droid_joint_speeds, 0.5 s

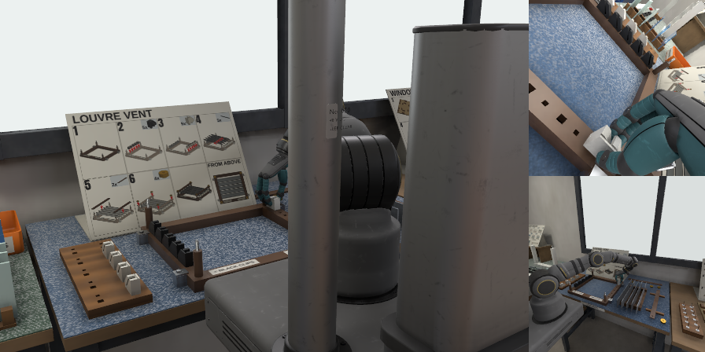R joints 22 70 -16 40 47 93 -127, 542 -158 45, 0 1 -100, 1 100 1, 12, tips 12 26 104, 17 50 105, 4 50 105. Torso joints 522. Base. Camera -446 440 421, 83 -49 -26, -51 -86 -1

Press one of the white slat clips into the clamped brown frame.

[0.00, 0.00, 0.01, -0.01, -0.01, 0.01, 0.01, 1.00, 0.000, 0.000, 0.000, 0.000, 0.000, 0.000, 0.000, 0.000, 0.000, 0.000, 0.000, 0.000, 0.000]
